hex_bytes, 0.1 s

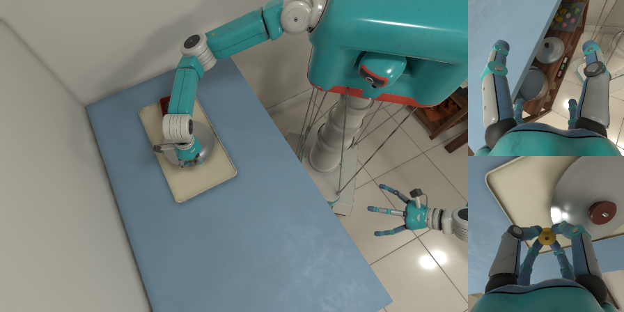R -191 867 391, -1 100 0, 60 0 80, 20, tips 0 -17 123, 20 0 123, 0 16 122, -14 0 122. L 404 898 215, -72 61 33, 17 -31 93, 126, tips 0 73 123, 73 0 123, 0 -73 123, -73 0 123. Base. Camera 965, -5 91 42, 100 6 0

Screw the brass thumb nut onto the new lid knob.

8C588F7DC7F5805793F52800800800800800800800800800800800800800800800800800800000800800800800800800800800800800800800800800800
